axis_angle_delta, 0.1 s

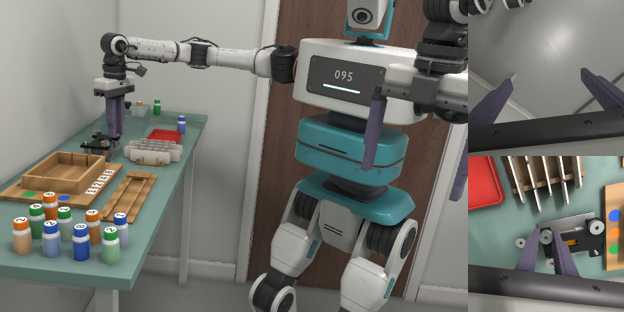R 417 -575 62, 0 0 -100, 94 33 0, 23. L 445 294 229, 0 0 -100, 0 100 0, 128. Base. Camera 1091 481 457, -71 -61 -34, -67 74 9

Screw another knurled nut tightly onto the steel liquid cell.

right position: 0.0 0.0 0.0; rotation: -0.01 0.01 -1.00 27.5; gripper: 0.0
base: 0.0 0.0 0.0
